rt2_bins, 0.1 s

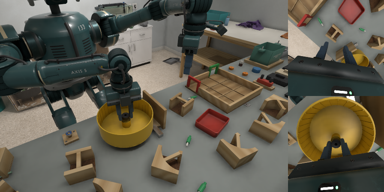R 511 -2 79, 1 -1 -100, 40 92 0, 28. L 579 244 210, 0 0 -100, 48 -88 0, 48. Base. Camera 880 -225 477, -61 52 -59, 66 75 -2

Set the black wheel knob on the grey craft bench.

0 128 128 129 127 129 171 209 128 128 128 128 128 128 143 128 128 128
